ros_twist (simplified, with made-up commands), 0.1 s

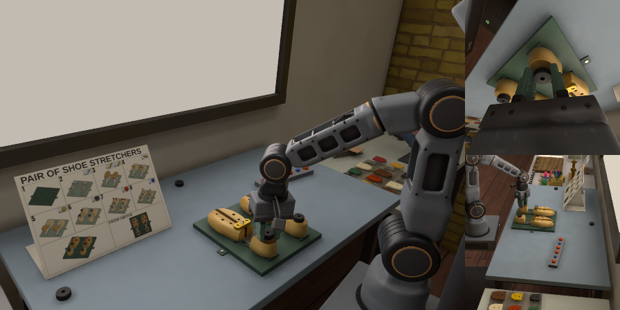R 341 126 79, 3 -1 -100, 60 80 1, 28. Base. Camera -50 773 600, 57 -72 -40, -77 -64 5

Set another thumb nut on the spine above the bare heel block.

twist: {linear: {x: -0.002, y: 0.003, z: 0.000}, angular: {x: 0.06, y: 0.00, z: -2.05}}
gripper: {position: 0.018}
cmd_vel: {linear: {x: 0.000, y: 0.000}, angular: {z: 0.00}}
